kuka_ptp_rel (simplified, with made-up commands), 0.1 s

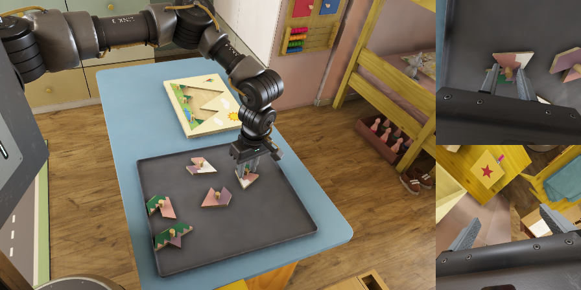R joints -13 136 20 112 -71 41 133, 416 -457 382, 0 0 -100, 0 100 0, 110. L joints 91 42 -115 83 -65 3 -102, 565 381 31, 0 0 -100, -80 -59 0, 32. Torso joints 735. Base. Camera 493 -246 731, -2 72 -70, 99 9 6

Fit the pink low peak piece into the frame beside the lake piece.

L: PTP_REL {A1 -0.01, A2 0.04, A3 0.02, A4 0.13, A5 -0.02, A6 -0.05, A7 0.08}
L: GRIP(0.5)
